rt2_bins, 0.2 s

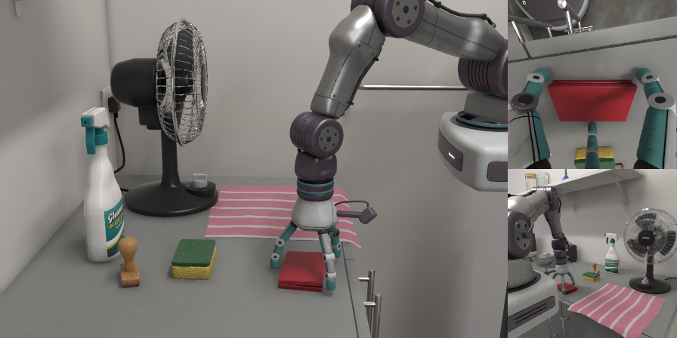R 395 222 20, -1 -1 -100, 62 79 -1, 119, tips 0 -66 123, 57 33 123, -57 33 124. Camera 438 1183 504, 6 -95 -31, -100 -6 0

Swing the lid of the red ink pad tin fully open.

0 128 128 127 128 128 128 2 128 128 128 128 128 128 128 128 128
